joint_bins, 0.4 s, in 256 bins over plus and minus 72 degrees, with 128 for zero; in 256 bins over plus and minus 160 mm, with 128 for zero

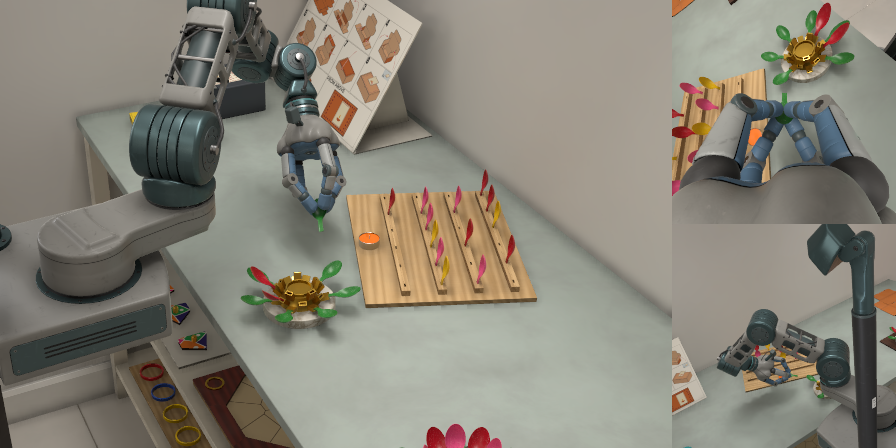R joints -11 -36 49 95 67 67 -108, 492 76 104, -20 -73 -66, -22 69 -69, 9, tips 0 -15 156, 13 0 156, 0 14 156, -13 0 156. Torso joints 586. Base. Camera -285 -1374 1085, 42 74 -53, 88 -48 1

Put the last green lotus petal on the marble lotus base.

135 114 143 138 104 130 135 0 128 128 128 128 128 128 128 128 128 128 128 128 128 128 128 128
